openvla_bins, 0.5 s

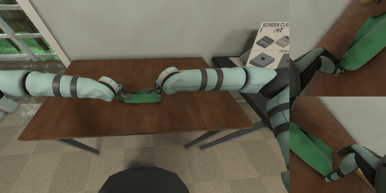R 72 -21 522, -1 61 79, -4 -79 61, 72, tips 13 -4 105, 18 81 106, 3 81 105. L -132 3 544, -1 60 80, 5 80 -60, 0, tips 13 -31 105, 18 -44 106, 3 -43 106. Base. Head -2 38. Camera 455, 1 -61 -79

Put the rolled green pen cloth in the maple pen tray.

127 131 131 128 128 128 227 128 128 128 128 128 128 128 128 128 128 128 128 128 128 128 0 128 128 128 128 128 128 128 128 128 128 128 128 128 128
